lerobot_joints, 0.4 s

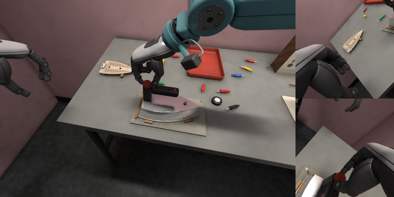R joints 127 36 -101 114 95 -49 18, 498 -35 928, 0 0 -100, 48 88 0, 10, tips 16 30 124, 15 64 125, 7 45 63. L joints 79 62 -36 128 78 -90 32, 489 246 961, 1 0 -100, -91 42 -1, 42, tips 15 -18 124, 24 -75 125, 6 -75 125. Torso joints 159. Base. Camera 212 -8 1205, 63 -7 -77, -10 -99 0
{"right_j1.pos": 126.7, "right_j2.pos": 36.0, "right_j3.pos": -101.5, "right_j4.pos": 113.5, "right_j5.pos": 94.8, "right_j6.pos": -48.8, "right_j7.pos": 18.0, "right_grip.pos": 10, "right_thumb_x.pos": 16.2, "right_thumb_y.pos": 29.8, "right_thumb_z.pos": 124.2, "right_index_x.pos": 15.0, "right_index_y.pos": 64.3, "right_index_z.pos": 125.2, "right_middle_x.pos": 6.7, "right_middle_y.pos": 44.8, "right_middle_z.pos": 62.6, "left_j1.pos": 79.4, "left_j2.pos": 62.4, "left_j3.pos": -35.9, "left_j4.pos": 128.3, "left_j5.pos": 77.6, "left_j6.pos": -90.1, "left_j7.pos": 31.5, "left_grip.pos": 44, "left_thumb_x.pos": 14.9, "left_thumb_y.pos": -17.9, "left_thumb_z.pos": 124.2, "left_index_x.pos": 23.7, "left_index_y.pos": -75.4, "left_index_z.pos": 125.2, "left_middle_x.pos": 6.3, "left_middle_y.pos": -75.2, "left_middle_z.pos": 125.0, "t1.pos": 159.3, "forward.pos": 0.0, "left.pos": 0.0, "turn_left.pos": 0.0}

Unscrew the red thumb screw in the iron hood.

{"right_j1.pos": 111.2, "right_j2.pos": 29.2, "right_j3.pos": -85.1, "right_j4.pos": 91.3, "right_j5.pos": 121.1, "right_j6.pos": -71.1, "right_j7.pos": -46.6, "right_grip.pos": 0, "right_thumb_x.pos": 16.2, "right_thumb_y.pos": 49.3, "right_thumb_z.pos": 118.1, "right_index_x.pos": 18.2, "right_index_y.pos": 44.3, "right_index_z.pos": 118.3, "right_middle_x.pos": 6.7, "right_middle_y.pos": 44.8, "right_middle_z.pos": 63.3, "left_j1.pos": 79.4, "left_j2.pos": 62.3, "left_j3.pos": -36.0, "left_j4.pos": 128.2, "left_j5.pos": 77.5, "left_j6.pos": -90.1, "left_j7.pos": 31.5, "left_grip.pos": 44, "left_thumb_x.pos": 14.7, "left_thumb_y.pos": -17.8, "left_thumb_z.pos": 123.8, "left_index_x.pos": 24.0, "left_index_y.pos": -76.1, "left_index_z.pos": 125.2, "left_middle_x.pos": 6.3, "left_middle_y.pos": -75.3, "left_middle_z.pos": 125.0, "t1.pos": 159.7, "forward.pos": -0.1, "left.pos": -0.1, "turn_left.pos": 0.0}
